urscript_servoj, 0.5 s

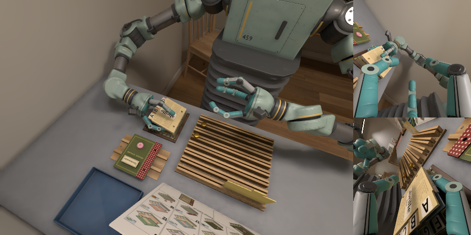R joints 40 56 -55 87 -61 80 -117, 442 -192 55, -7 96 -28, 1 -28 -96, 66, tips 0 -41 147, 35 20 147, -35 22 147. L joints 48 42 -62 128 -85 24 -41, 383 -47 216, 6 -100 -2, 0 -2 100, 65, tips 0 40 147, 35 -20 147, -35 -20 147. Torso joints 318. Base. Camera 770 4 588, -53 -26 -81, -47 88 2
servoj([0.6990, 0.9835, -0.9559, 1.5261, -1.0680, 1.3910, -2.0342]) # right
rq_move(137) # right
set_thumb([0.000, -0.041, 0.147]) # right
set_index([0.035, 0.020, 0.147]) # right
set_middle([-0.035, 0.022, 0.147]) # right
servoj([0.8453, 0.7387, -1.0810, 2.2286, -1.4811, 0.4121, -0.7189]) # left
rq_move(139) # left
set_thumb([0.000, 0.040, 0.147]) # left
set_index([0.035, -0.020, 0.147]) # left
set_middle([-0.035, -0.020, 0.147]) # left
set_torso([0.318])
set_base([0.000, 0.000, 0.0000])

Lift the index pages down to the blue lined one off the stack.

servoj([0.6975, 0.9708, -0.9548, 1.5330, -1.0610, 1.3794, -2.0155]) # right
rq_move(139) # right
set_thumb([0.000, -0.040, 0.147]) # right
set_index([0.035, 0.020, 0.146]) # right
set_middle([-0.034, 0.019, 0.146]) # right
servoj([0.8448, 0.7390, -1.0805, 2.2286, -1.4803, 0.4123, -0.7199]) # left
rq_move(138) # left
set_thumb([0.000, 0.040, 0.146]) # left
set_index([0.035, -0.021, 0.147]) # left
set_base([0.000, 0.000, -0.0001])
